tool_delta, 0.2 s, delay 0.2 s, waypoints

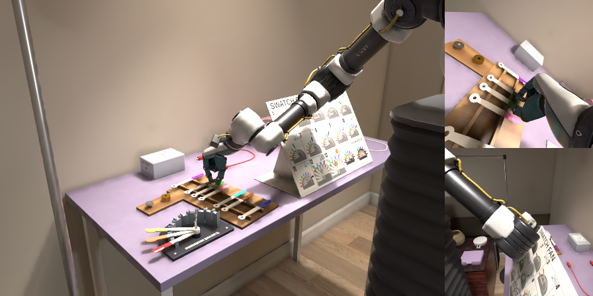R -30 466 1000, -3 100 3, -73 -4 69, 5, tips 15 32 124, 16 61 126, 6 44 74, -10 40 66, -22 39 60. Base. Camera 508, 0 34 94, 100 1 0

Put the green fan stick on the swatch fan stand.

R500500514500500500499t500500500i501499500m500500500l500500500 B500500499
